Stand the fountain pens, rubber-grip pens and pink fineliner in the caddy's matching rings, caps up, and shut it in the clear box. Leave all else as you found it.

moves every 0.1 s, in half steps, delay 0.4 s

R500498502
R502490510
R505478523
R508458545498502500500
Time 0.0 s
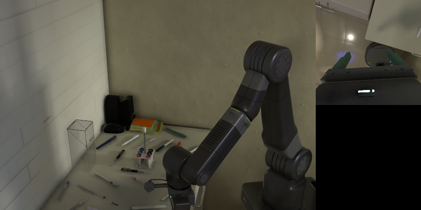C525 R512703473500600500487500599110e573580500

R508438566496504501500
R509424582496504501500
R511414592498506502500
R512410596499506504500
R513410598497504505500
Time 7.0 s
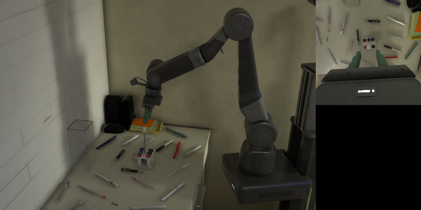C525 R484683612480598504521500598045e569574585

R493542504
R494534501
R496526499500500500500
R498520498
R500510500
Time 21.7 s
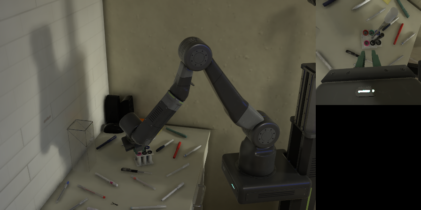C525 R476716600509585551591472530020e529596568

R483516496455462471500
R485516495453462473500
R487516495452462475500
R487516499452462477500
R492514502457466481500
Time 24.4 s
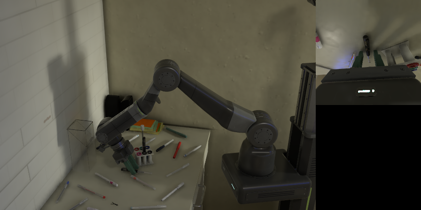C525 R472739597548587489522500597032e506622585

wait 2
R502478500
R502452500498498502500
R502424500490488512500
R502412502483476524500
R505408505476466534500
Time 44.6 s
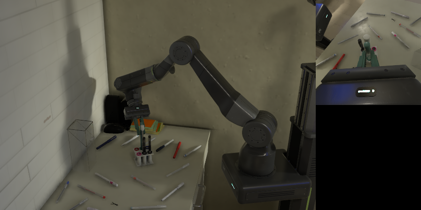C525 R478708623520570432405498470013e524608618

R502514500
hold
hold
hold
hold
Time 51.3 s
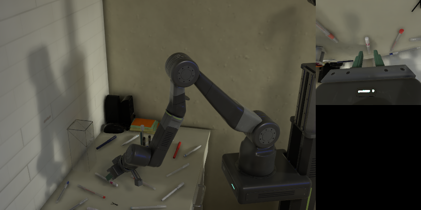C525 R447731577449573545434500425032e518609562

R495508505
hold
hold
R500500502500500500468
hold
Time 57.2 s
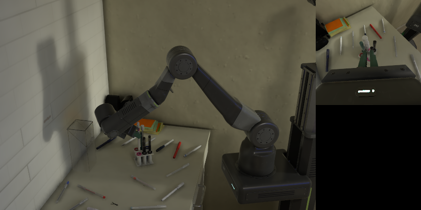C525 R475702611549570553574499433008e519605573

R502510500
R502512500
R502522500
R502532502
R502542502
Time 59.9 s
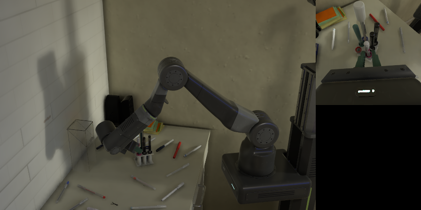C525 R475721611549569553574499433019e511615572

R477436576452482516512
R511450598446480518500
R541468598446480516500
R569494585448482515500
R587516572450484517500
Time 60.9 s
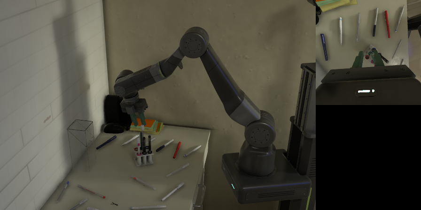C525 R479703635522598501589481459031e532594597

R602554525467496526500
R592548521473496526500
R579540516478496523500
R557530510487498517500
R536518507492498510500
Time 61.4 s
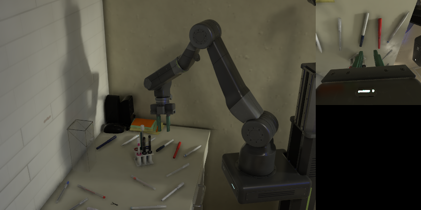C525 R506717644502594466595488472031e544591616

R519508502
R508502500498500500500
hold
hold
R494520489
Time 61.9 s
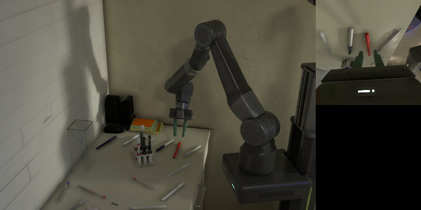C525 R522725648488587452597500475031e551595631

R489542478
R490550471
R492546473
R495538478
R496528482
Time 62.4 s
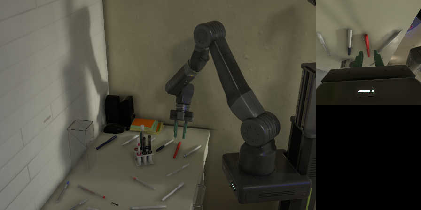C525 R521728647488587452597500475031e550596632

hold
R501502496
hold
R502500498500500502469
hold
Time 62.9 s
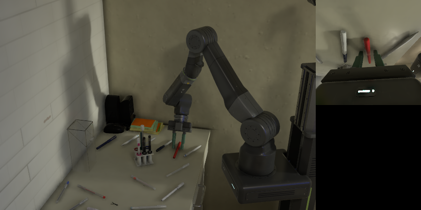C525 R519739641488587452597499475031e543602635

R502500500500500500500
hold
hold
R500500498
hold
hold
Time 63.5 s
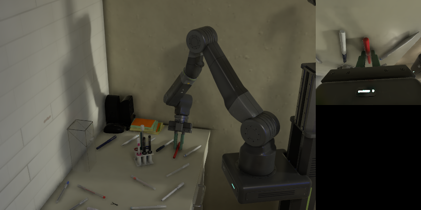C525 R520739641487587452597500474013e543602635

hold
R500476498
R496450499503500497500
R480424500514502487500
R457414501527506474500
R437416501539510463500
R427426501549514459500
R420436501556516464500
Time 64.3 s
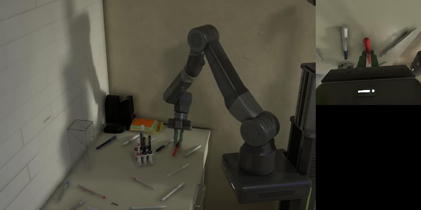C525 R519736641487587452597500474013e545599632

R420440499561516469500
R423444494562516473500
R425446492564516476500
R425450483565516480500
R422452472566514482500
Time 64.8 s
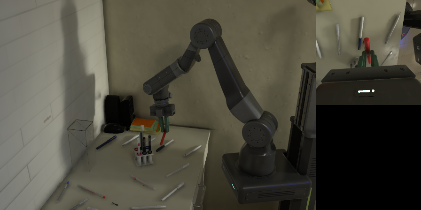C525 R503714642514598487590482462013e543589608

R425454453565512480500
R431460433565512478500
R459484421555510472500
R488508425540510467500
R504528452521508475500
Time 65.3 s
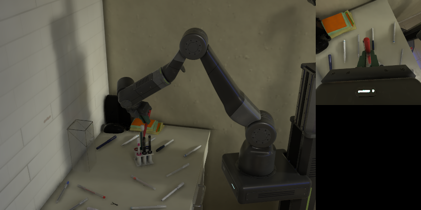C525 R482699638537585538580492441013e530595591

R508536482
R508526498
hold
hold
hold
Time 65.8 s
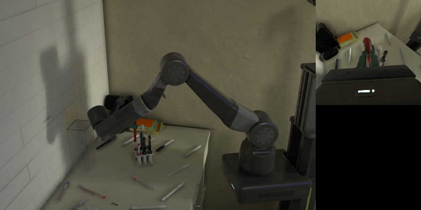C525 R471697621557551564575501433013e512613575

hold
hold
R502500502
hold
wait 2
R502504500
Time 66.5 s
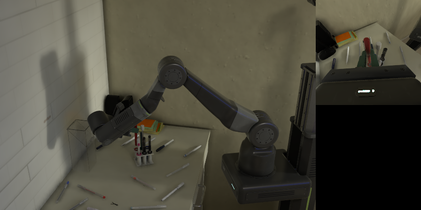C525 R472701621558551564574500433013e510615575

R502510500
R502516500
R502516500
R502514500
R502512500
R502510500
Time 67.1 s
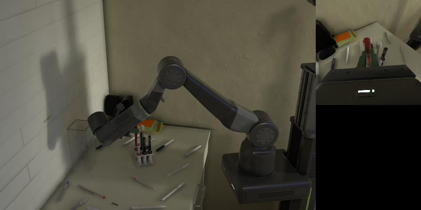C525 R472702621558551564574500433013e510616575

R502512500
R502520500
R502532500
R502542500
R502546500
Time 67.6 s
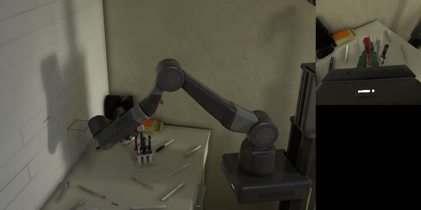C525 R472706621558551564574500433013e508618575

R502540500
R502530502
R502514502
R502504500
hold
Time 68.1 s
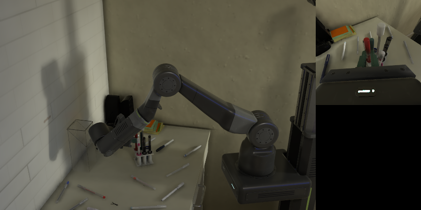C525 R472715621558551564574500433013e505623575

hold
R500498500502500500510
R502498500502500500507
hold
R502498500
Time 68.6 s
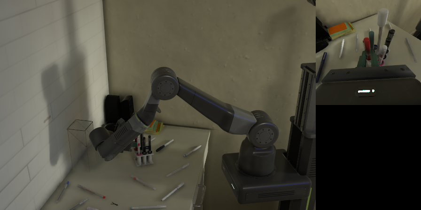C525 R472719621558551564574500433013e504626575

hold
hold
hold
hold
hold
hold
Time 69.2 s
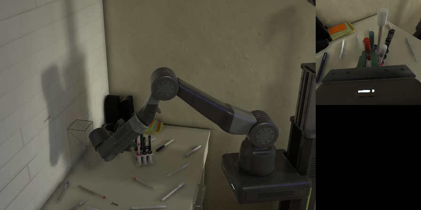C525 R472719621558550564574500433013e503626575

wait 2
R489488486
R474476473497500503500
R458472468488496511500
R452474477476492521500
R459486499463488530500
R470498523453486537512
R478506541447486538500
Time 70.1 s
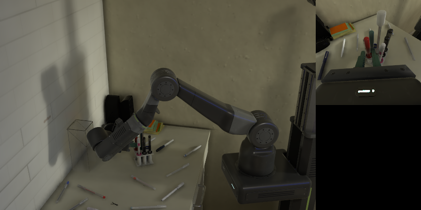C525 R469717618558551564574500433020e504626573

R480508551445488538500
R476512562444488536500
R473514573444488534500
R465518585444494534500
R459522595446500534500
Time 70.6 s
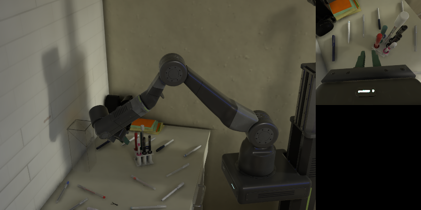C525 R459715620534583545581499441020e513612580

R454524600448504534500
R452524600450506533500
R454522592454508532500
R462520580461508529500
R473512557472506522500
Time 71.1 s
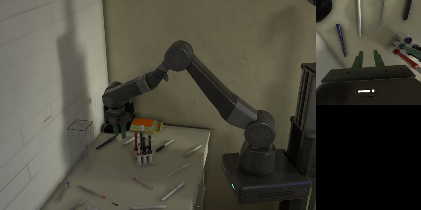C525 R451719641501600499585498447032e518610605

R483506534483504516500
R491502514491502508500
R499500504497500503500
hold
hold
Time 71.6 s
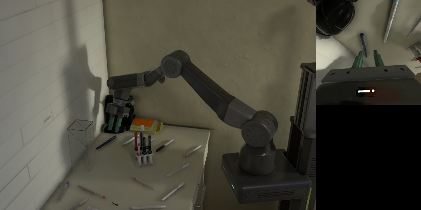C525 R440725664475589463582500443032e517627631

hold
R502498498
R501498496
hold
hold
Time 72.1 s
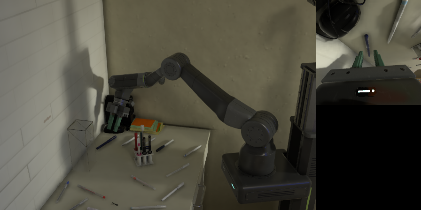C525 R438726666471587460581500442032e517630634

hold
R492518490
R483538479500498500500
R480550476
R485546477
R490536482
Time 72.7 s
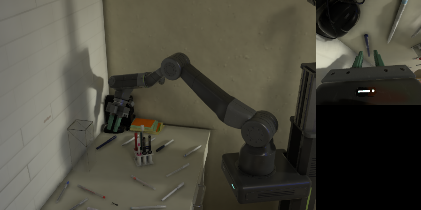C525 R438726666471587460581500442032e517630633

R493524485
R496512493
hold
hold
R502498500500500500469
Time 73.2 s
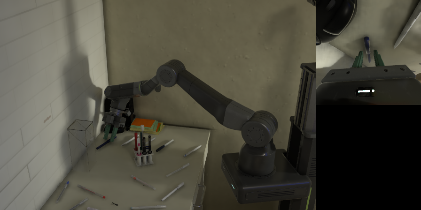C525 R434738660472587459582500443032e512637632

hold
hold
hold
hold
hold
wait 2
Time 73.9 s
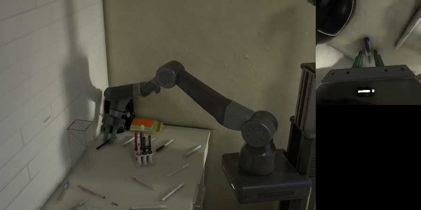C525 R433739660472587459582500443022e511639632

R502476498
R505452497502498502500
R515432493508484510500
R528426488515470521500
R537432484520460528500
R541446483525454531500
R543458481527452531500
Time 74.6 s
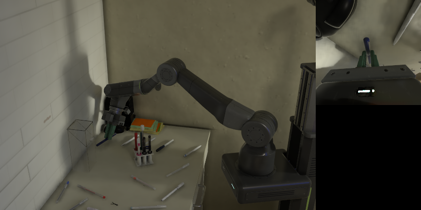C525 R434733660471587460583502444013e512635631

R545462480527454531500
R547464480529454533500
R547464480531454532500
R546466478531454532500
R546468478531454532500
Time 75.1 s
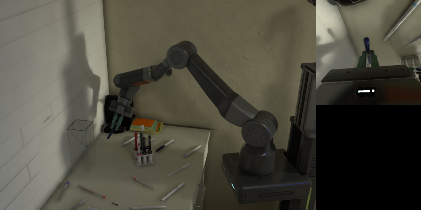C525 R443718655463586465593533483013e523615626

R547468480533454532500
R546468478535456531500
R546468476537458531500
R548468474537458531500
R548470474537458531500
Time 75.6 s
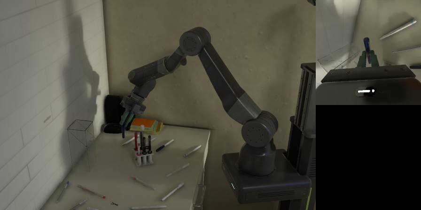C525 R455710650450582472575557533013e535599620

R548470474539458529500
R547470470541458528500
R546470466541458530500
R545474464541460530500
R545476462540462532500
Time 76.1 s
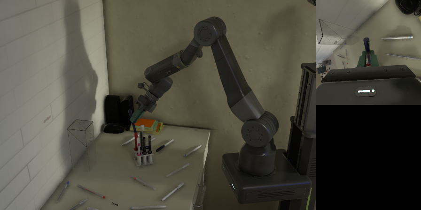C525 R467702644438575477538554575013e548588615

R540478457540462532500
R535486452538462533500
R524504448531466532500
R514518452523474530500
R505530468514484519500
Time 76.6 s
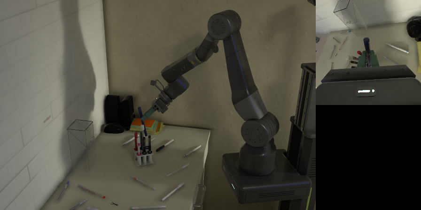C525 R479695635426564479495526596013e561581609

R501532487
R501522496
hold
R502500498
hold
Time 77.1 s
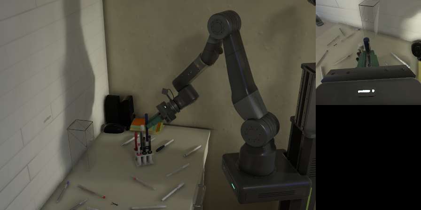C525 R483698624418551474470500595013e562582613

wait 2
R502506500
R502514500
R502518500
R502516500
R502514500
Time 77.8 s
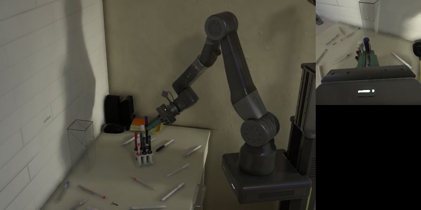C525 R483700624418551474470500595013e559583615

R502512498
R502510498
R502512498
R502522498
R502532498
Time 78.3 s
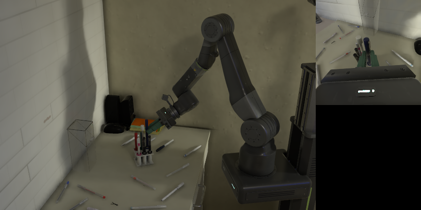C525 R483705624418551474470500595013e556586619

R502540500
R502546500
R502542498
R502530498
R502514498
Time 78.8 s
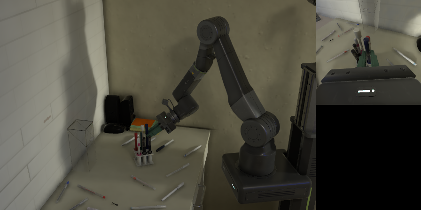C525 R483711624418551474470500595013e552589623

hold
hold
R502500500500500502510
R502500500500500502507
R502498498500500500500
